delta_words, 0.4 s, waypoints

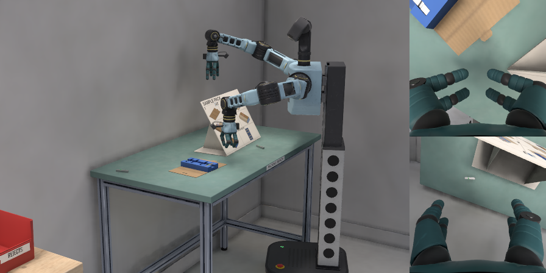R 41 485 3210, 0 100 0, -17 0 -98, 112, tips 19 -66 131, 19 66 131, -19 66 131, -19 -66 131. L 112 758 2687, -1 100 -1, -24 0 97, 26, tips 19 21 109, 19 -21 109, -19 -21 109, -19 21 109. Base. Camera 1684, 0 25 97, 100 1 0

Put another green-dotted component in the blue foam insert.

R right 0 tipaway 0t500500500r500500500 L right 69 down 1 away 93 cw 28 tipright 1 open 1t500500500i500500500m500500500r500499500 B500500500
